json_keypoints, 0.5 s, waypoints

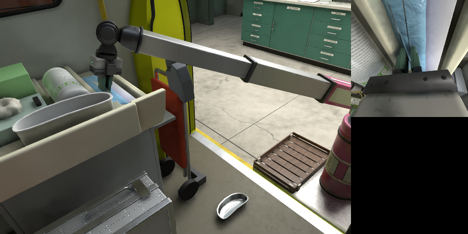R 446 1175 727, 0 31 -95, 0 -95 -31, 10. Camera -340 1416 1118, 68 -46 -57, -60 -80 -8
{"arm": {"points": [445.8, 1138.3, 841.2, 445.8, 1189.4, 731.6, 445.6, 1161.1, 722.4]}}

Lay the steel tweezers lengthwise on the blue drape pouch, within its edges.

{"arm": {"points": [445.2, 1138.6, 827.8, 445.2, 1185.3, 716.8, 445.1, 1165.9, 710.5]}}
